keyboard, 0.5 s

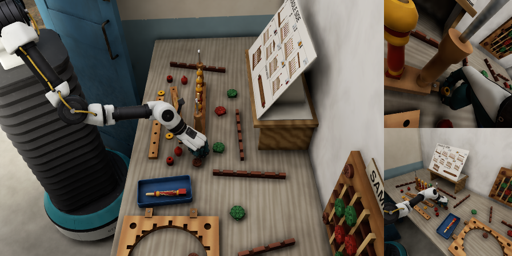R -42 1009 813, 0 100 0, 94 0 -35, 19, tips 15 29 124, 24 64 126, 6 62 125, -10 40 66, -21 39 59. Base. Camera 1024, -5 73 68, 100 6 0

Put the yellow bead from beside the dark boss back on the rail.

> r16 x16 thumb 1 3 -1 index -1 -1 0 middle 0 -1 -1 ring 0 0 -5 little -1 0 -3
